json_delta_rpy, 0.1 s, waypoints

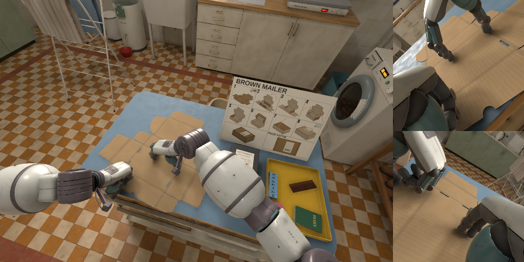R 645 -66 22, 1 1 -100, 28 96 1, 98, tips 20 0 153, 30 116 154, 5 120 154. L 515 69 -3, -3 9 -100, -98 21 5, 1, tips 24 -25 133, 29 -40 104, 8 -54 93. Base. Camera 309 -257 730, 60 12 -79, 26 -97 5

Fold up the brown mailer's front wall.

{"right": {"position": {"x": -1.4, "y": -2.4, "z": -16.0}, "rotation": {"roll": -0.1, "pitch": 0.2, "yaw": -0.1}, "grip": 0.81, "thumb": {"thumb_x": 1.9, "thumb_y": 0.1, "thumb_z": 0.3}, "index": {"index_x": 0.0, "index_y": 0.3, "index_z": 0.0}, "middle": {"middle_x": 1.3, "middle_y": -4.9, "middle_z": -0.2}}, "left": {"position": {"x": 2.4, "y": -1.4, "z": -2.0}, "rotation": {"roll": 0.1, "pitch": 0.7, "yaw": -0.5}, "grip": 0.02, "thumb": {"thumb_x": -0.2, "thumb_y": 0.7, "thumb_z": 0.1}, "index": {"index_x": 0.0, "index_y": -0.2, "index_z": 0.2}, "middle": {"middle_x": 0.0, "middle_y": 0.0, "middle_z": -0.1}}, "base": {"forward": -0.2, "left": 0.3, "turn_left": 0.0}}
